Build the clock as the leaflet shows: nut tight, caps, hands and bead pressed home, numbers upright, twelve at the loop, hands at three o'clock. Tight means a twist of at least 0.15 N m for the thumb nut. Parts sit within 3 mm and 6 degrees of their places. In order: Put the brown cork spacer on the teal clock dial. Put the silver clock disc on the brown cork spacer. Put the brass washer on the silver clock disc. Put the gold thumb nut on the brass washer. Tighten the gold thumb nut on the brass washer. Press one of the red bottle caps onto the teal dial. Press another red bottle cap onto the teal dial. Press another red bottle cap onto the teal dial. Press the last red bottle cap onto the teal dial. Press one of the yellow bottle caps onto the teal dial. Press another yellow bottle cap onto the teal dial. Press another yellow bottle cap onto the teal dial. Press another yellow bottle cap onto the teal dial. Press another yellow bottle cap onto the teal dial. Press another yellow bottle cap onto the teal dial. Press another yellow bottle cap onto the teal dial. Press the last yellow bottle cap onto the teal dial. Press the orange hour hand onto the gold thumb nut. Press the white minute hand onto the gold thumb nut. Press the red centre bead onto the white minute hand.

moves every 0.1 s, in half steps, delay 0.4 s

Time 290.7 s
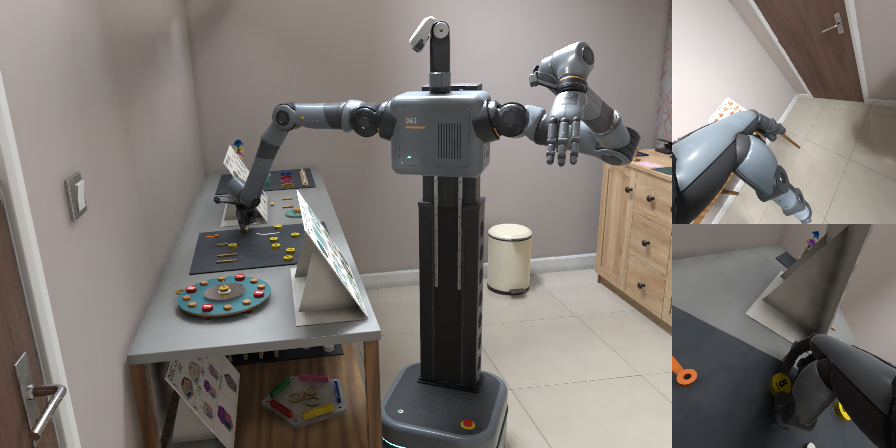C519 R401686813499600500506500600013t517525608i526565609m506543574r487540566e456571764 L622576585500600500539500592096t517513622i529394623m506393625r482393621e685587652

R450468416500496500500t501506498i500492497m500500498r500501498
R441478399500494500500
R441486393500492500500t501507497i499491496m500500499
R443488388500490500500
R449488386500488500500t501509497i499490495m500500498r500500499
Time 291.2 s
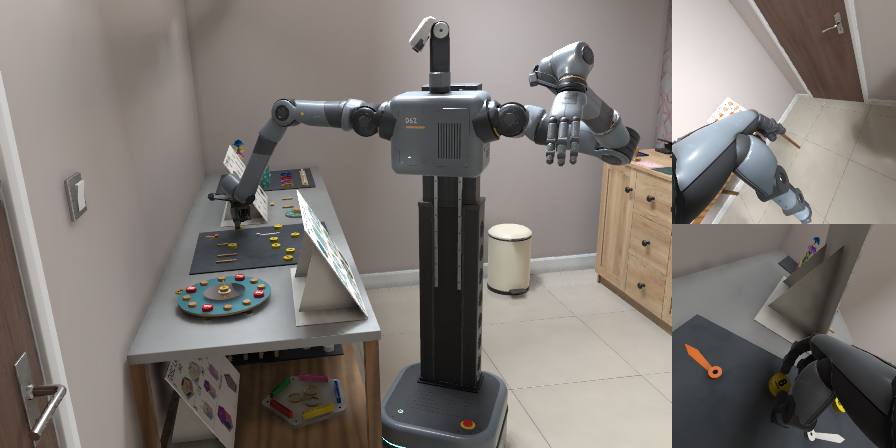C519 R394680802499600500504500600012t517525608i526565609m506544571r487541563e456567762 L622576585500600500539500592096t517513622i529394623m506393625r482393621e685587652

R455488386500486500500
R459486382500484500500t501510496i499489494r500500498
R465488381500482502500
R471488379500478502500t502511496i499488494m500501499
R475488379500474500500t503512495i499487493
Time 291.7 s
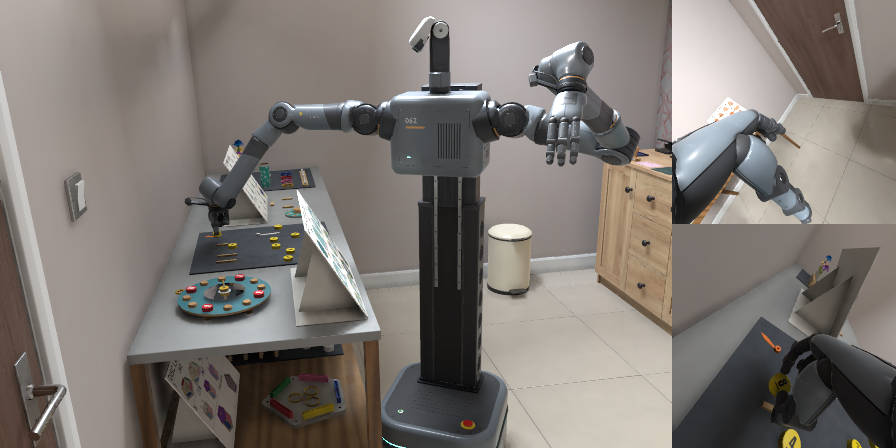C519 R379676772500600500494500600012t517525608i526565610m506544569r487541562e453573756 L622576585500600500538500592096t517513622i529394623m506393625r482393621e685587652

R481488377500472500500e492512458
R489490376500470502500t503513495i499486493m500500499r500500499
R496490376500468502500t502514494
R504492376500466500500i499485492m500500499r500501499
R510490375500462500500t503515494i499484492m500500499r500501499
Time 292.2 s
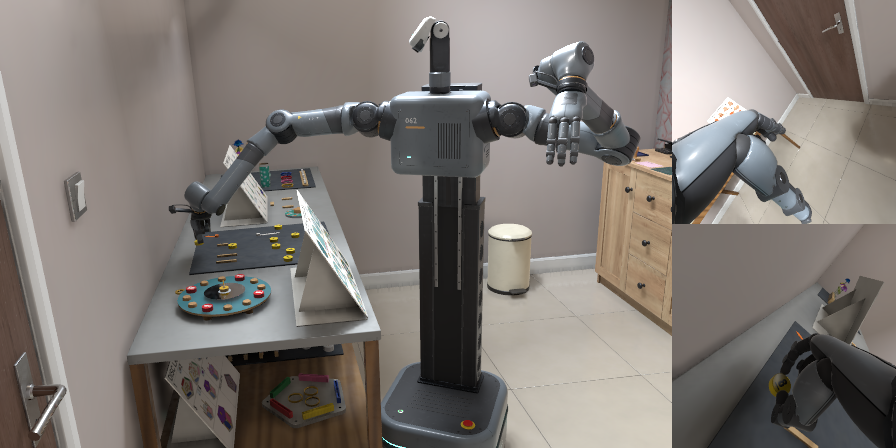C519 R372673740500600500473500596013t517525608i526565610m506544568r487541560e451578746 L622576585500600500538500592096t517513622i529394623m506393625r482393621e685587652

R517490377498460500500
R527492377498458500500t503516493i499483491m500500499r500500499
R533492378500456502500t503517492i499483490m500500499
R539494380500454502500
R543494384500452500500t503518491i498482489m500500499r500500499e499494476
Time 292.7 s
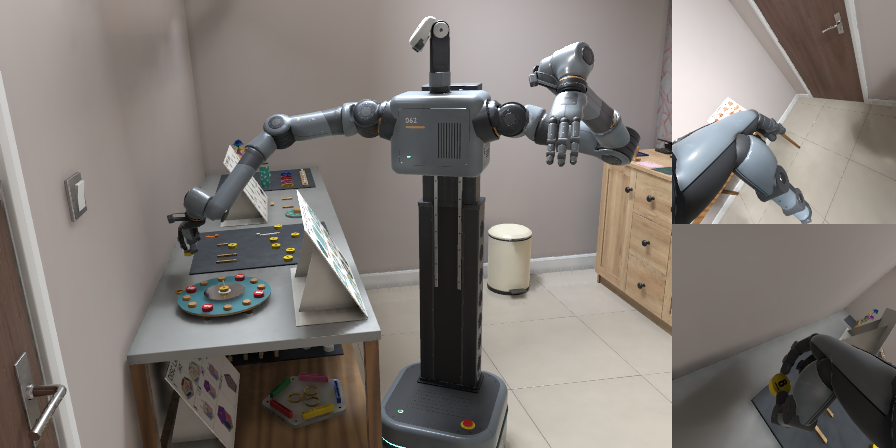C519 R373670706499600500443499582013t517525609i526565610m506544566r487542559e450580738 L622576585500600500538500592096t517513622i529394623m506393625r482393621e685587652

R551494386500450500500e499496478
R555494389500450500500t504520491i499481489m500500499r500501499
R561496393500448500500
R565496395498446500500
R569500397498446500500
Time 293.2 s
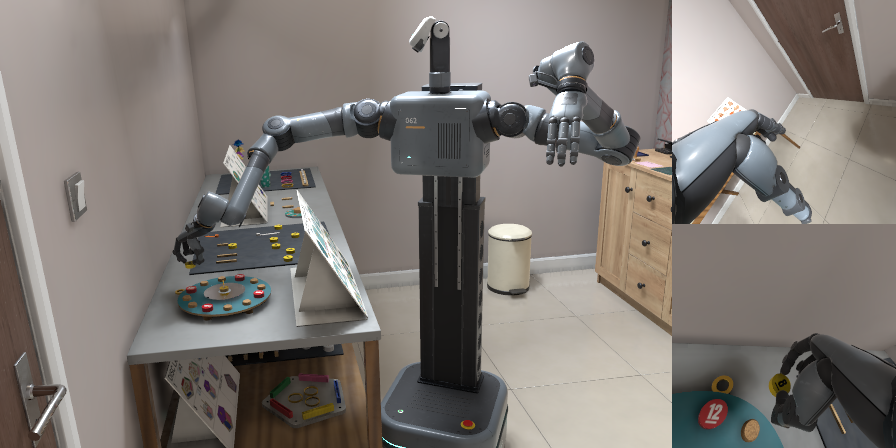C519 R383669677498600500416499554013t516525609i526565610m506544565r487542558e450580733 L622576585500600500539500592096t517513622i529394623m506393625r482393621e685587652

R572504399500446500500
R574512407500448500500e503510468
R572520413500450498500
R559532431500460498500
R546540450500470500500
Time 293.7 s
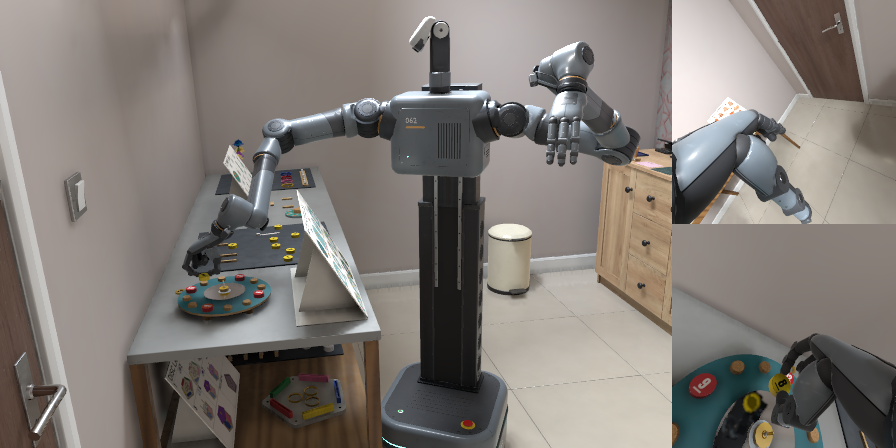C519 R402668646498600500400498503013t516525609i526565610m506544564r486543557e451583726 L622576585500600500539500592096t517513622i529394623m506393625r482393621e685587652

R529534471498480500500
R515522483498488500500
R506512494
hold
hold
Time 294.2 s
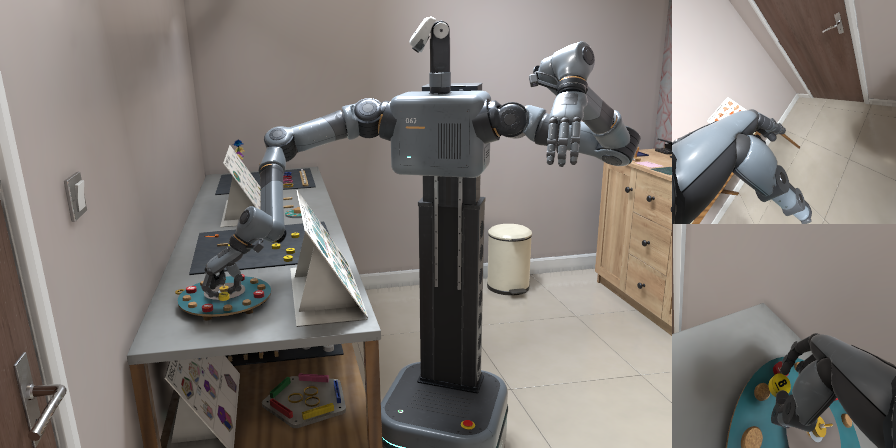C519 R416675630499600500404499470013t516525609i526565610m506544564r486543557e452587720 L622576585500600500538500592096t517513622i529394623m506393625r482393621e685587652

hold
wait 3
R500504502502498498500
R500510502502494498500
R500514502
R500518502
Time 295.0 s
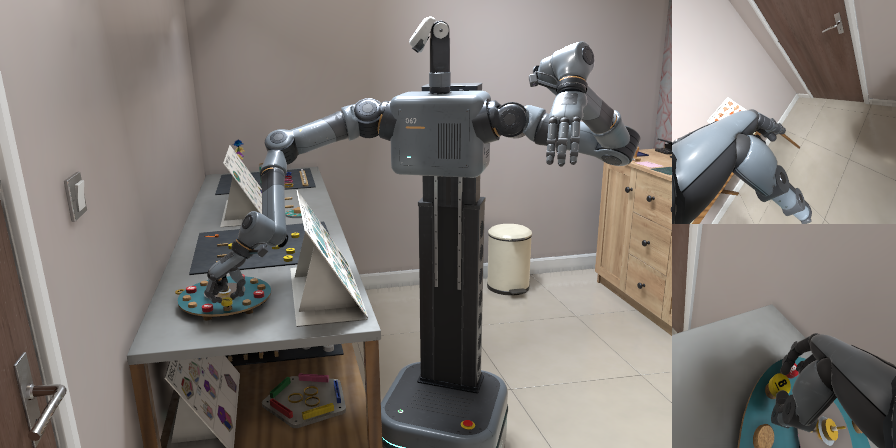C519 R417677629499600499406499467013t516525609i526565610m506544564r486543557e453589719 L622576585500600500539500592096t517513622i529394623m506393625r482393621e685587652

R500516500
R500514500
R500512502
R502518502
R502524502502500498500
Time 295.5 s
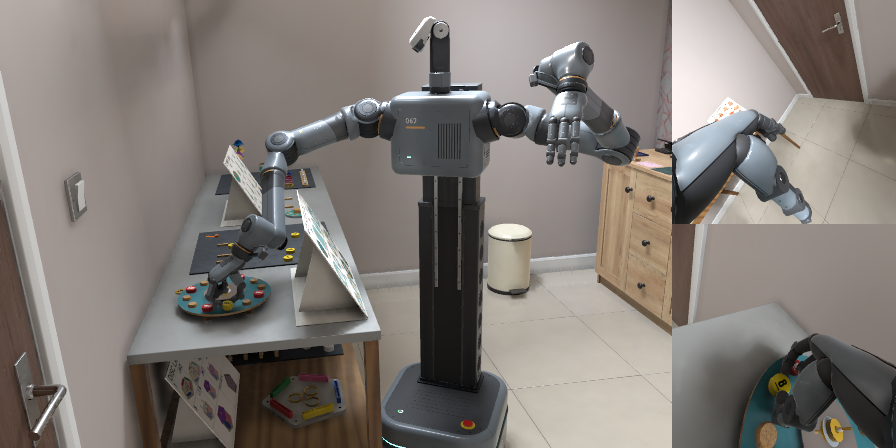C519 R418681629500600500406500465013t517525609i526564610m506544564r486543557e454591718 L622576585500600500538500592096t517513622i529394623m506393625r482393621e685587652

R502530502
R502536502
R502542504
R502542504
hold
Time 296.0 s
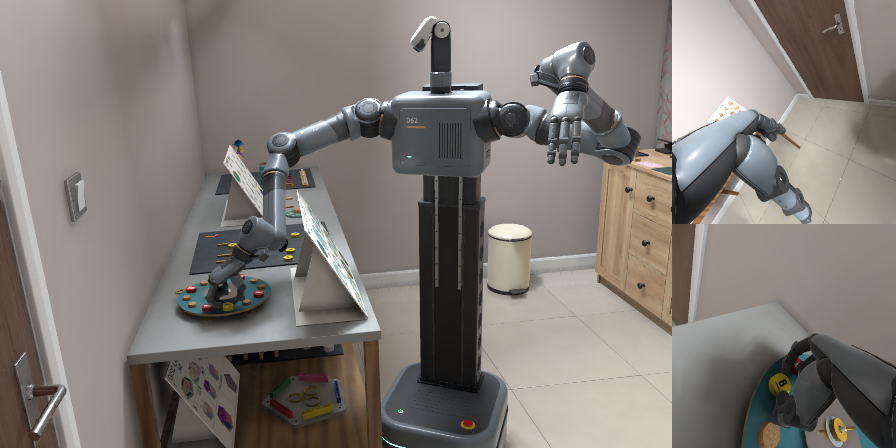C519 R418681629500600499406499465013t516526608i526565609m506544564r486543557e454592718 L623576586499600499539501592096t517513622i529394623m506393625r482393621e685587652

hold
R502530502t502510497i499489496
R502520502t500500501i500499500
R502510502t500499500i500501500
R502500502e498492502
R502498502t500498500e498490498
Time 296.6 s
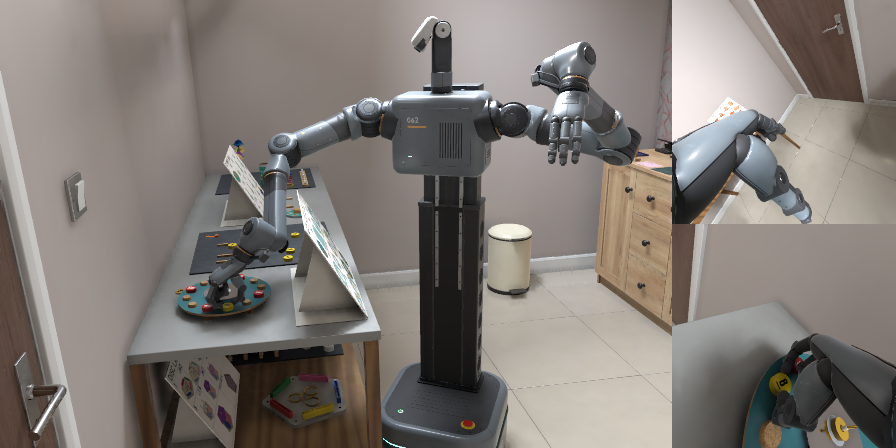C519 R418682629499600499406499465013t516526607i526566609m506544564r486543557e454592718 L623576586499600499539501592096t517513622i529394623m506393625r482393621e685587652

Rt500497500i500502500
Rt501495500i501507500m500500503r500499502
Ri501508500m500500506r500499505
Ri500505500m500499507r500499505
R498498500i500501500m500500506r500499505
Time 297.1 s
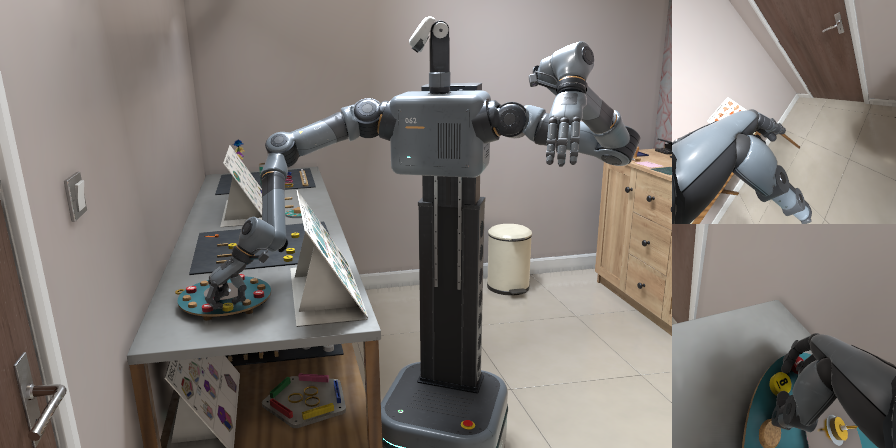C519 R418682629500600500406500465015t516524607i526567609m506544564r486543557e454591718 L622576585500600500538500592096t517513622i529394623m506393625r482393621e685587652

R498490500m500500505r500499505
R498478504t501498500i500501500r500499504
R487464521
R470452539
R457450562502498500500
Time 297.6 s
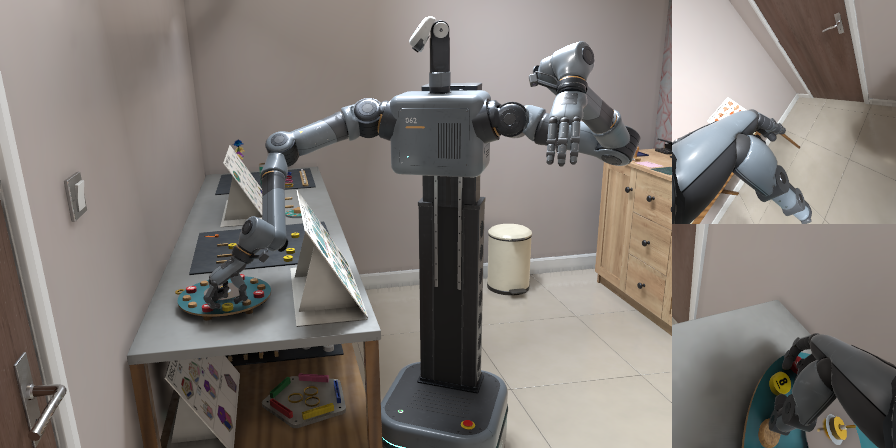C519 R418681629500600500406500465022t517520607i526573609m506544573r487541564e454590718 L622576585500600500538500592096t517513622i529394623m506393625r482393621e685587652

R449458576502496500500
R448474586500496498500
R448488592500494498500
R452494596502492500500
R460496592502492500500
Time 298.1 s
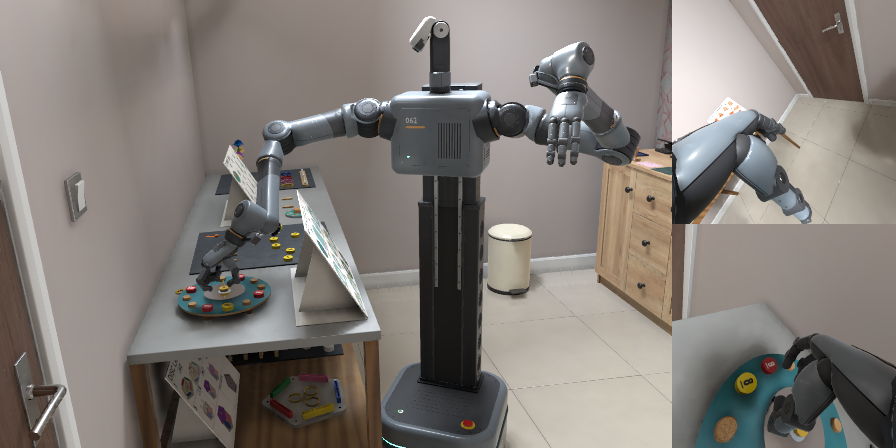C519 R411671639500600501407500464025t517518607i527575609m506544575r487541566e451583726 L622576585500600500539500592096t517513622i529394623m506393625r482393621e685587652

R470498583502494500500
R481500567500494498500
R488502547500494498500
R495502528
R499502512500498500500
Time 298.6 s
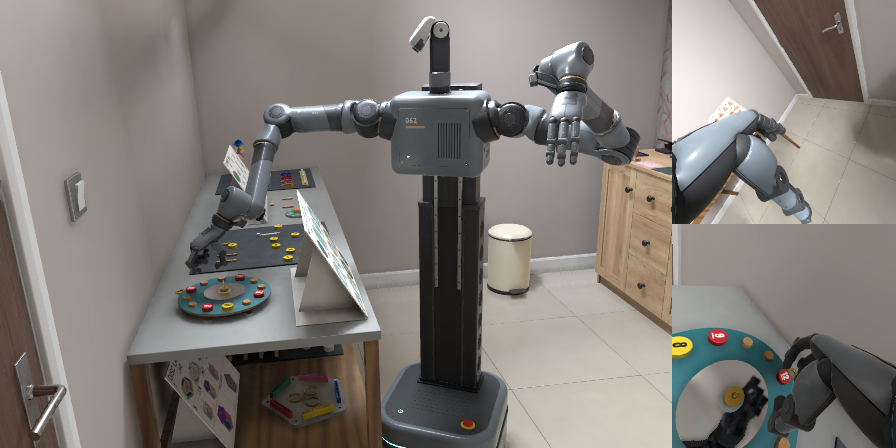C519 R398668665500600502409501458025t517518607i527575609m506544575r487541566e451570745 L622576585500600500539500592096t517513622i529394623m506393625r482393621e685587652

hold
R500500500
hold
hold
hold
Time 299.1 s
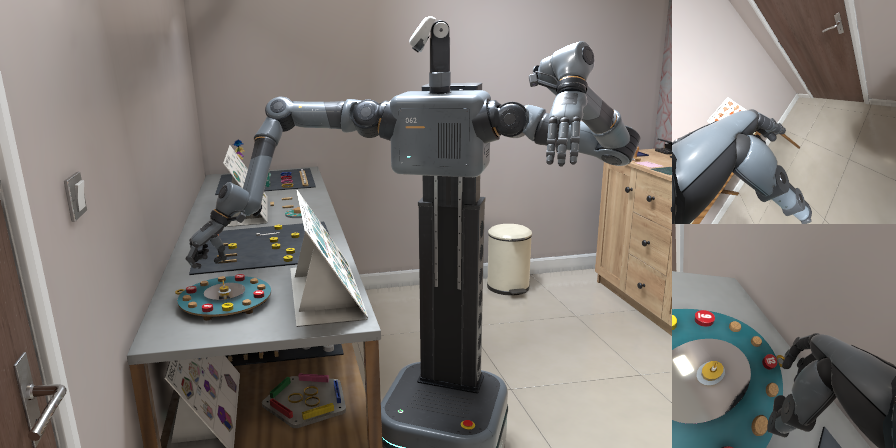C519 R396668672501600501411501455025t517518607i527575609m506544575r487541566e452567749 L622576585500600500538500592096t517513622i529394623m506393625r482393621e685587652

Re500514506
Re503518516
Re503522516
R500500500e503524516
Re503530516
Re505534518
Re505534516
Re507540518
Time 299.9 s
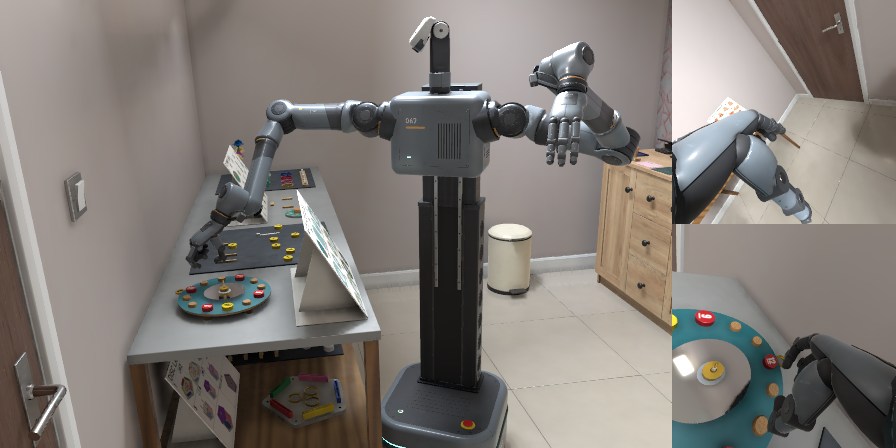C519 R396668672501600501411501455025t517518607i527575609m506544575r487541566e452570751 L622576585500600500538500592096t517513622i529394623m506393625r482393621e685587652

R500500500e509546518
Re513552519
R500500500e517556519
R502502500502500500500e519562513
Re522568509
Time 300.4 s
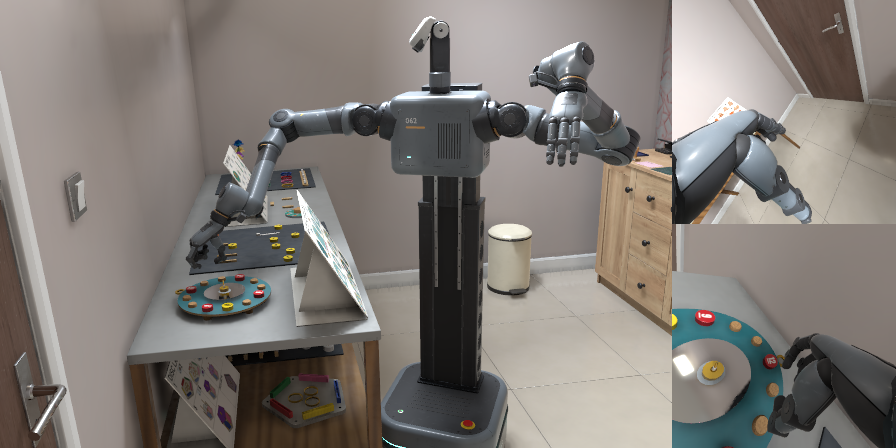C519 R396668672501600501411501455025t517518607i527575609m506544575r487541566e454582757 L622576585500600500539500592096t517513622i529394623m506393625r482393621e685587652

Re528574507
Re524558503
R500500502
hold
hold
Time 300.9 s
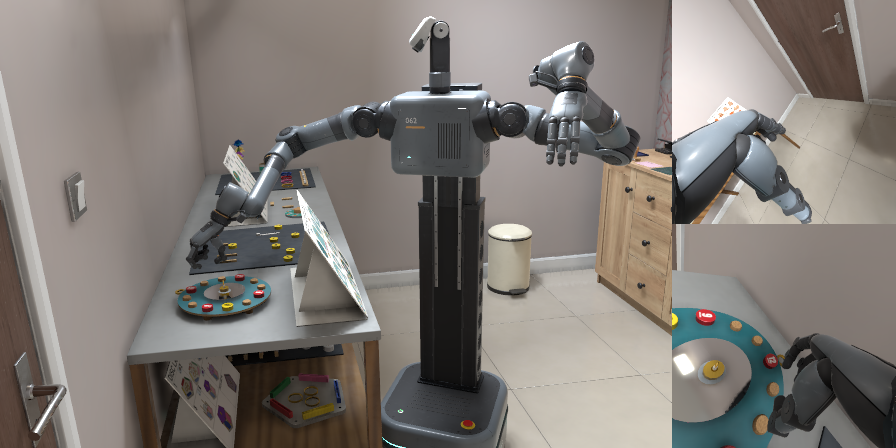C519 R396668672501600502411502455025t517518607i527575609m506544575r487541566e458594760 L622576585500600500539500592096t517513622i529394623m506393625r482393621e685587652

hold
R498502510500498500500
R497504528500496500500
R500506556498490500500
R506508582498486500500
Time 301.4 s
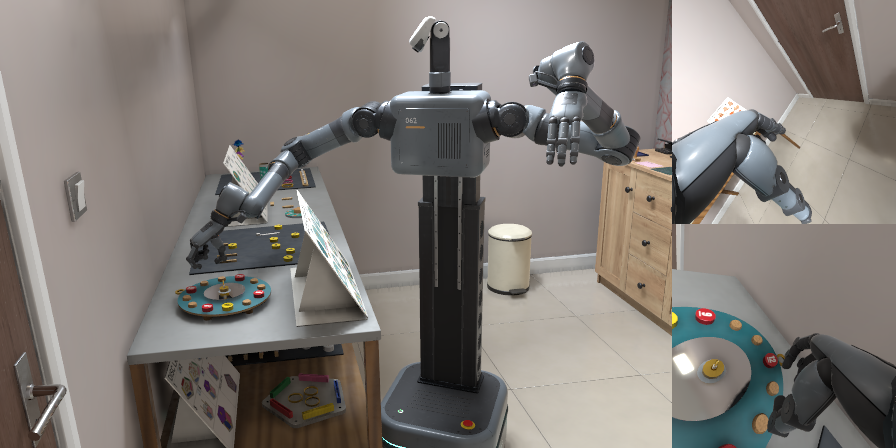C519 R396668673501600502411502455025t517518607i527575609m506544575r487541566e461602761 L622576585500600500539500592096t517513622i529394623m506393625r482393621e685587652

R518512599500480500500
R535514607500476500500
R555516604500472498500
R570518597500470498500
R582520586500470498500
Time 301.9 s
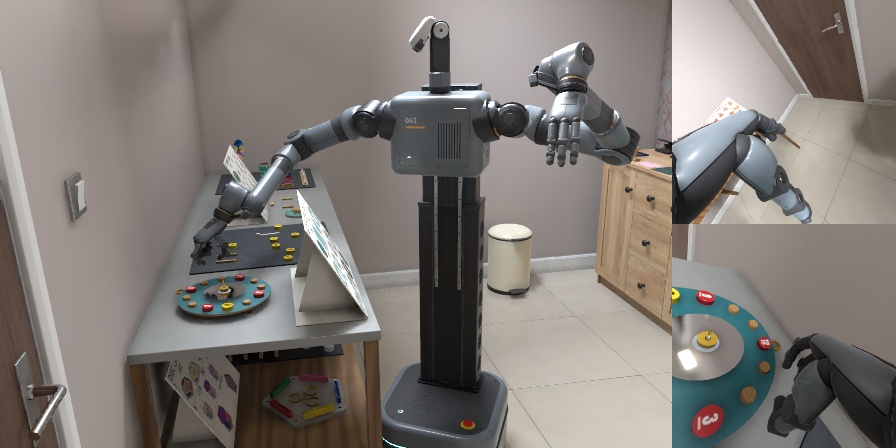C519 R397670686500600501415501448025t517518607i527575609m506544575r487541566e464597770 L622576585500600500539500592096t517513622i529394623m506393625r482393621e685587652

R590520578500470500500
R593518566500470500500
R590518554500474498500e552474544
R588518546500476498500e576516547
R588518540500476498500e602550548
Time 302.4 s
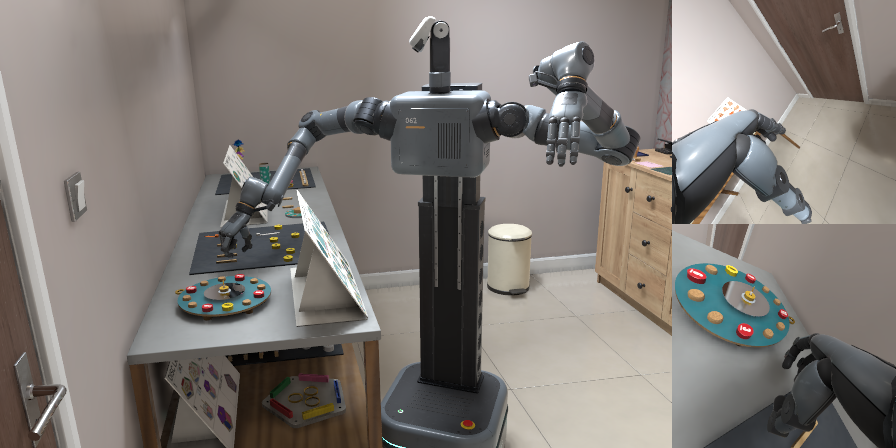C519 R414674712500600501432501427025t517518607i527575609m506544575r487541566e476584791 L622576585500600500539500592096t517513622i529394623m506393625r482393621e685587652

R584514532500478498500e604556535
R575516527500480498500e595550522
R559516519500484498500e571536511
R536512508500488500500e542520504
R516508503e518510501
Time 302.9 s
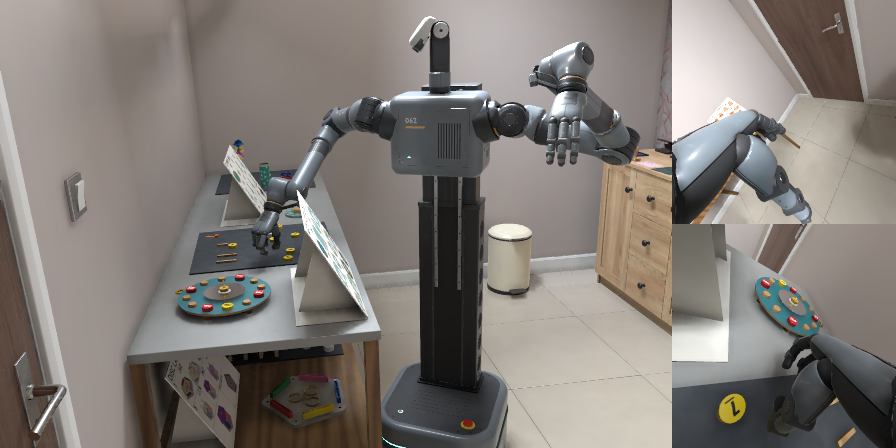C519 R437678725500600500450500413025t517518607i527575609m506544575r487541566e496585805 L622576585500600500538500592096t517513622i529394623m506393625r482393621e685587652

Re504504500
R500502502
hold
hold
hold
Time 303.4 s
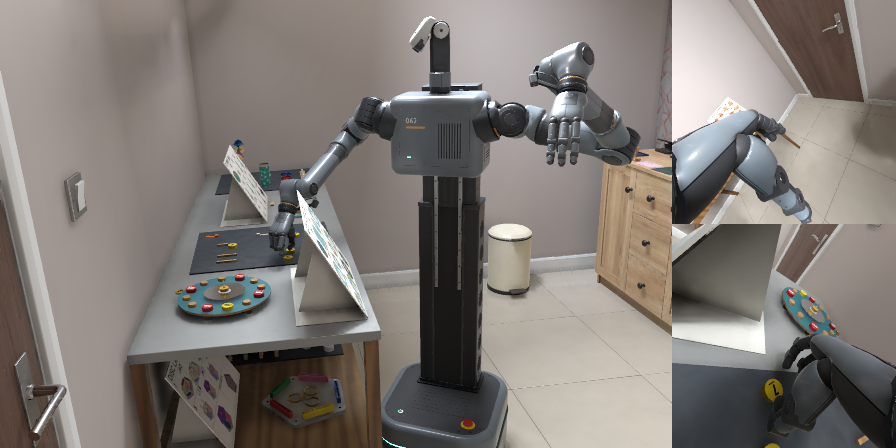C519 R448681728500600500460499409025t517518607i527575609m506544575r487541566e512593808 L622576585500600500539500592096t517513622i529394623m506393625r482393621e685587652

hold
R502508502e508510498
R504516504502502498500t500502500i500498500e516524493
R504522504t500504500i500496499e518530491
R502522500t500502500i500498500e512528491
R500516500t500504501i500496501
R500506500i500496501
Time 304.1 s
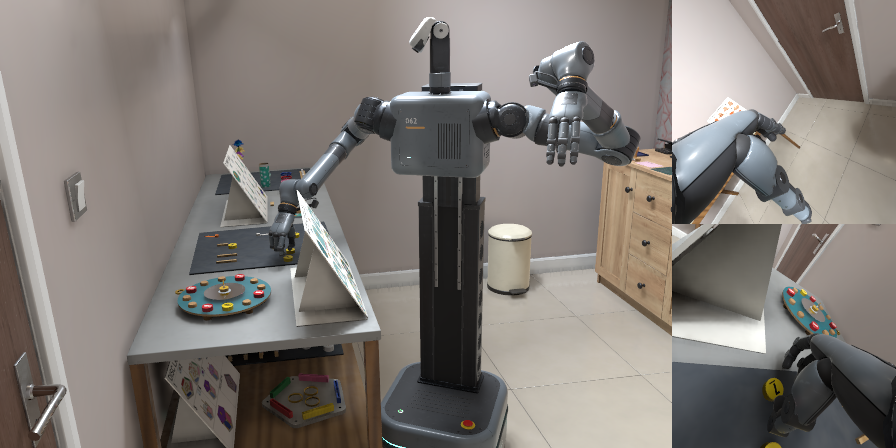C519 R449682729500600500459500409025t517518607i527575609m506544575r487541566e514595807 L622576585500600500538500592096t517513622i529394623m506393625r482393621e685587652

Rt500503500i500495500
Rt500503500i500495500
Rt500503500i500495500
Ri500495500
Rt500501499i500497499
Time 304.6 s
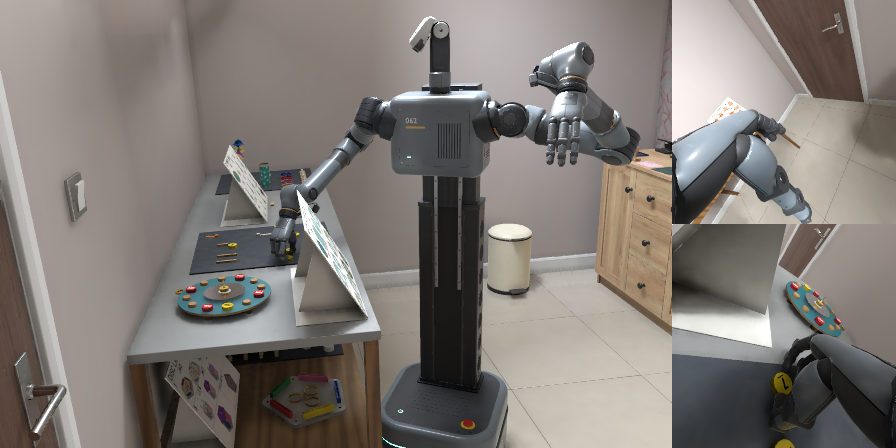C519 R449686729501600501459501409018t518522608i526570609m506544575r487541566e515599806 L622576585500600500539500592096t517513622i529394623m506393625r482393621e685587652

Rt500502498i500497498m500500499r500500499
R500496500t500504498i499495498m500500498r500500498e508504500
R496488496500498500500m500500497e510510498
R481476475500488500500t500504499r500500498e489522488
R462466452500478500500t501504499i500494498m500500498e459532478
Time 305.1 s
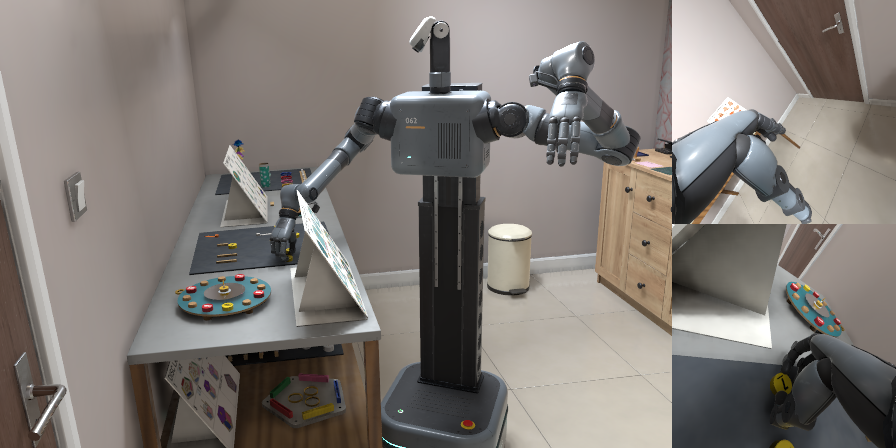C519 R449685729501600501459501409014t517524608i526565609m506544575r487541566e515599806 L622576585500600500538500592096t517513622i529394623m506393625r482393621e685587652

R449466428500468500500t501505498i500493497e421526470
R442470410500462500500t501506498i499492497m500500498r500500499e392516459
R442472403500462500500t501507497i499491496r500500498
R447472400500464500500
R455474396500466500500t501509497i499490496m500500499
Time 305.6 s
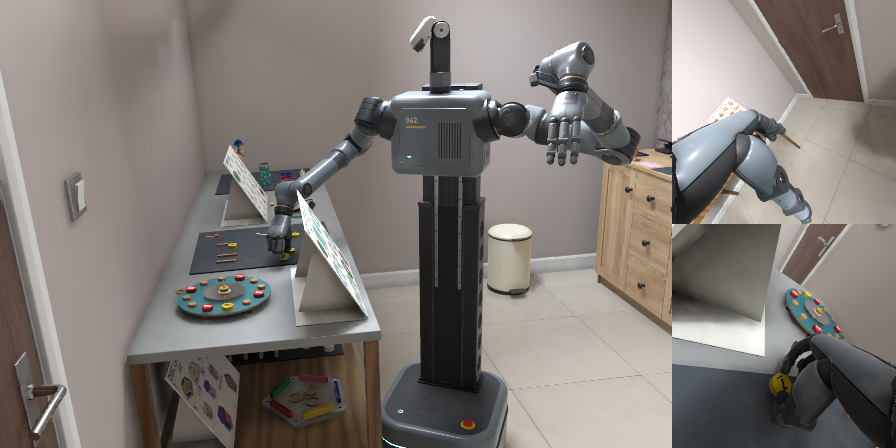C519 R444680722500600501469501405013t517525608i526565610m506544571r487541564e508604802 L622576585500600500539501592096t517513622i529394623m506393625r482393621e685587652

R461474394500468500500
R467476393500470502500t501510496i499489494m500500499r500501499
R475478391498474502500
R483480387498478500500t502511495i499488493m500500499
R491482386500480500500
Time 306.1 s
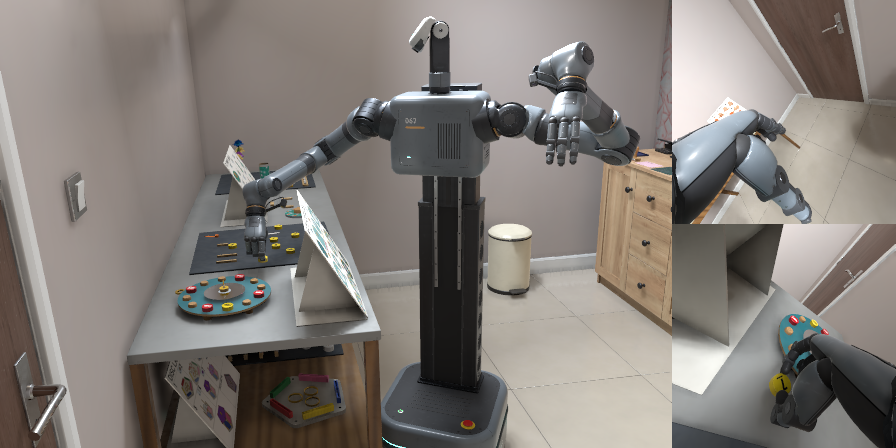C519 R430673695500600501503501400013t517525608i526565610m506544569r487541562e479607784 L622576585500600500538501592096t517513622i529394623m506393625r482393621e685587652

R497488388500482500500t502513495i499487493m500500499r500500499
R503496392500486500500
R508500406498490502500t502514494i499486492m500500499
R509504428498494502500
R508508454t503515494i499485492m500500498r500500499
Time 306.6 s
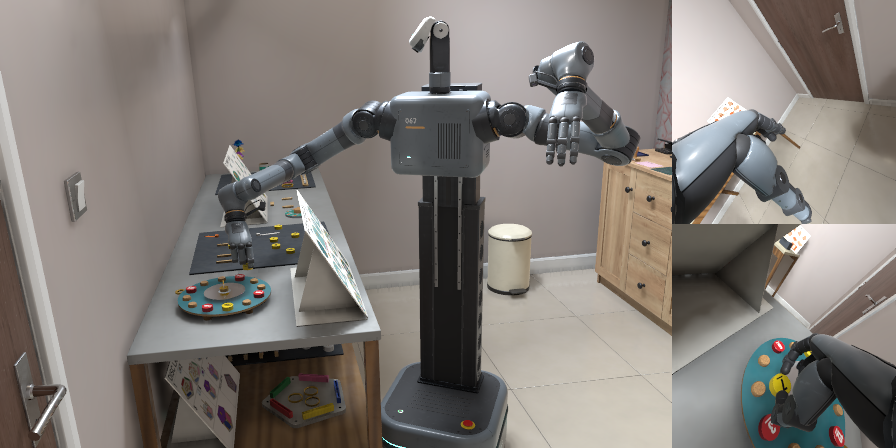C519 R425668666500600501525501403013t517525608i526565610m506544568r487542561e464610758 L622576585500600500538501592096t517513622i529394623m506393625r482393621e685587652

R507508474t503516493i499484491
R503506488
Rt503517492r500501499
R500500500500498500500t503518492i499483490m500501499
hold
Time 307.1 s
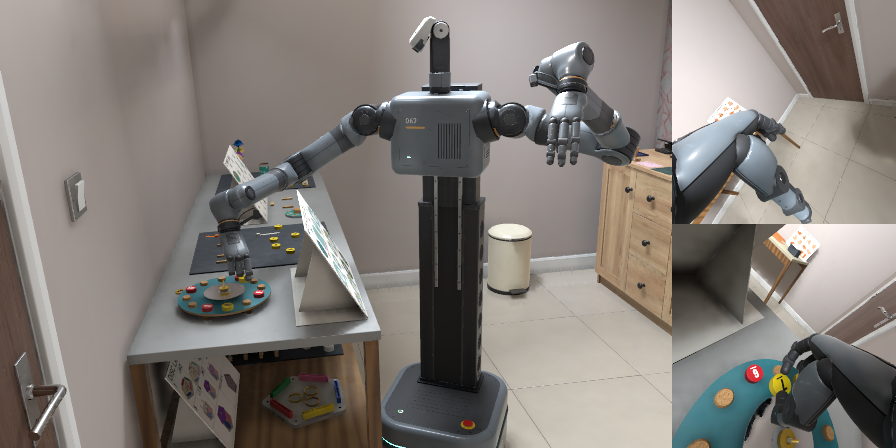C519 R427669647500600501532501405013t517525609i526565610m506544567r487542560e462612743 L622576585500600500538500592096t517513622i529394623m506393625r482393621e685587652

R500500500500500500500t503519491i499482489r500500499
hold
Re484474507
R500498500t503520490i498481488m500500499r500500499e472448511
Re468438507
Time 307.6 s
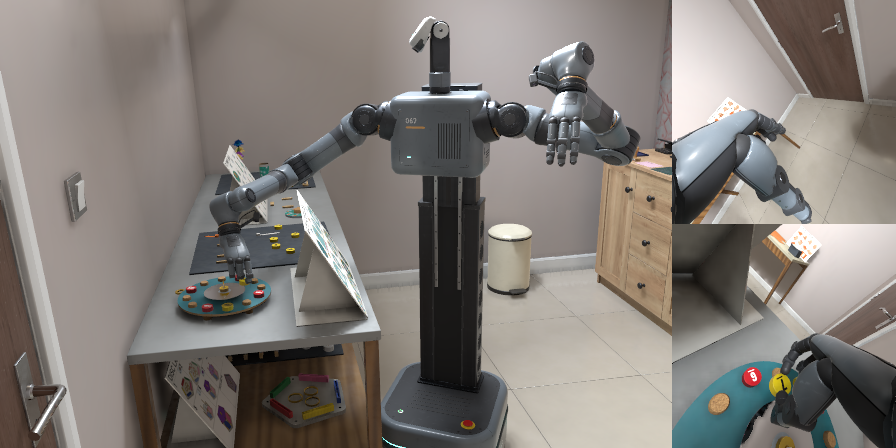C519 R427670645500600501533501405013t517525609i526564610m506545565r487542558e462613742 L622576585500600500539500592096t517513622i529394623m506393625r482393621e685587652

Re472440503
Re476440499
R498498500e480442495
Re481444489
Re488454491
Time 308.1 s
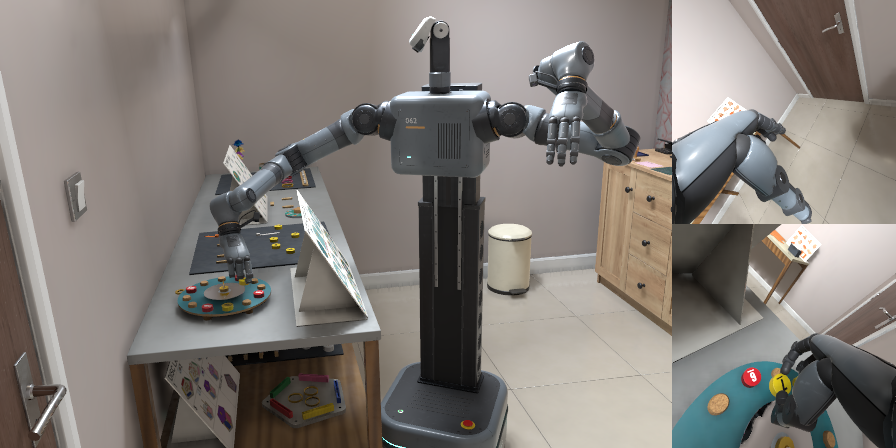C519 R427670645500600501532501405013t517525609i526565610m506545564r486542557e456601743 L622576585500600500539500592096t517513622i529394623m506393625r482393621e685587652

hold
R500500502
hold
hold
hold
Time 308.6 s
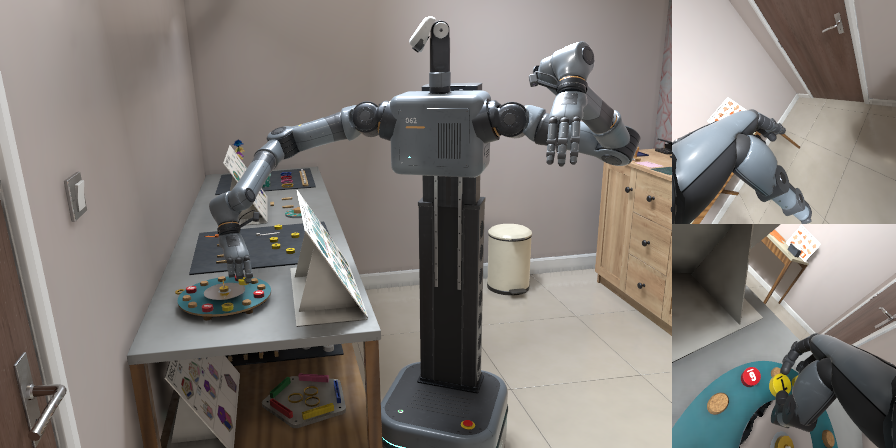C519 R427670645500600501532501405013t517525609i526565610m506545564r486542557e452589741 L622576585500600500538500592096t517513622i529394623m506393625r482393621e685587652

R502504494
R503508486
R505516474498498500500
R508524466
R508526464498498500500
R507524468
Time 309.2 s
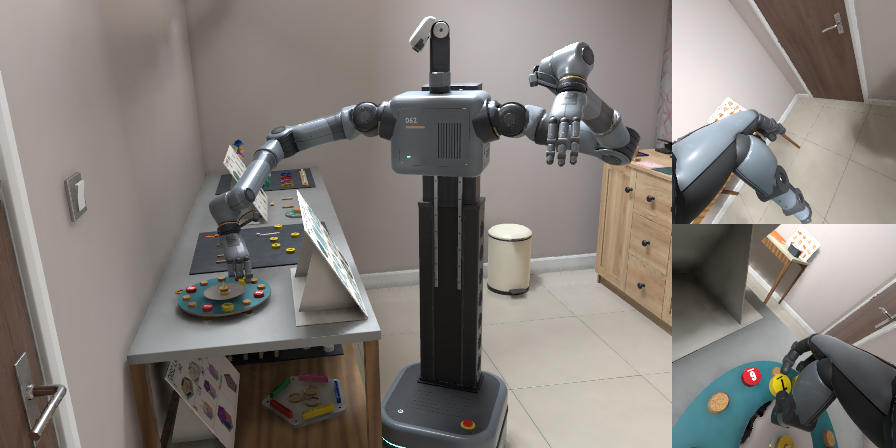C519 R427670645500600501532501405013t517525609i526565610m506545564r486542557e452589741 L622576585500600500539500592096t517513622i529394623m506393625r482393621e685587652

R505518478500498502500
R503512488
hold
hold
hold
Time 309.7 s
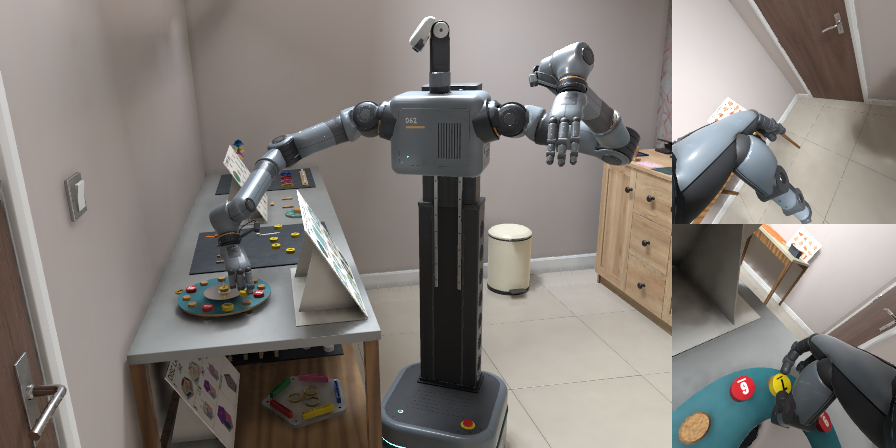C519 R429677636500600500534500406013t517525609i526565610m506545564r486542557e454597732 L622576585500600500538500592096t517513622i529394623m506393625r482393621e685587652

hold
R500500500
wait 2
R502502498
R502504494498502498500
R502510494
R500516498
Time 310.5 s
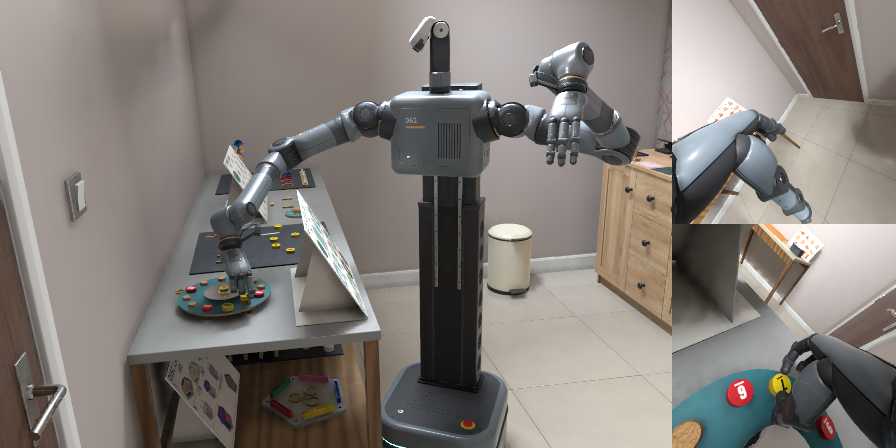C519 R429678635499600500534500406013t517525609i526565610m506545564r486542557e454597731 L622576585500600500539500592096t517513622i529394623m506393625r482393621e685587652

R500516500
R500510500
R500512500
R500518502
R500524502
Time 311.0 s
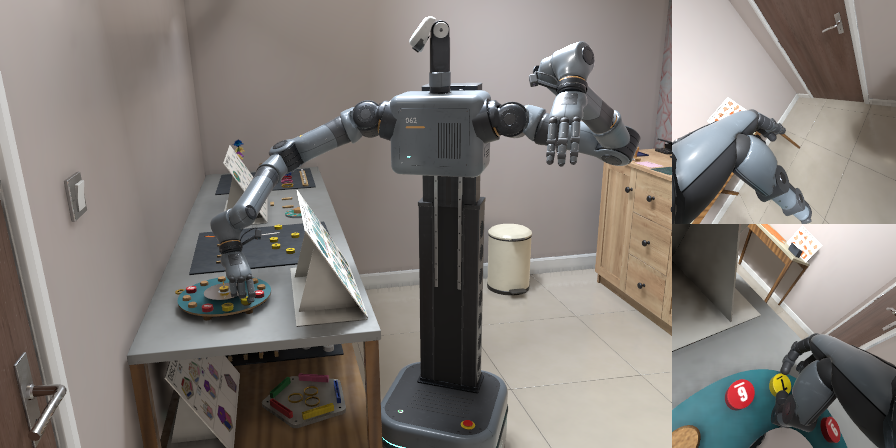C519 R430681634500600499533499406013t517525609i526565610m506545564r486542557e455599730 L622576585500600500539500592096t517513622i529394623m506393625r482393621e685587652

R500530502502500500500
R500534502
R500540504
hold
Rt503519493i499480490m500500499
